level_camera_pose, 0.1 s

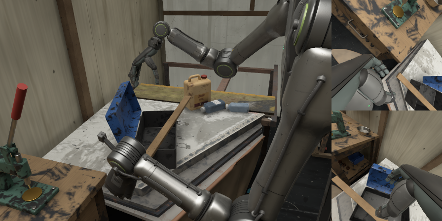R -117 481 1196, 13 96 -23, -97 17 15, 87, tips 18 3 148, 25 109 149, 5 109 149, -15 110 145, -33 111 128. L -158 598 713, 19 48 86, 58 -76 30, 60, tips 18 -17 148, 25 -95 149, 5 -95 149, -15 -95 145, -33 -98 130. Camera 1505, -2 47 88, 100 5 0
R471620549513596477403517515087t500500500i500500500m500500500r500500500l500500500 L461649428519548586558424530060t500500500i500500500m500500500r500500500l500500500

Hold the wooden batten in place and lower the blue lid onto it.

R458622544516595475403519512087r500501500 L460656431512536592545415527060m500501500l500499500
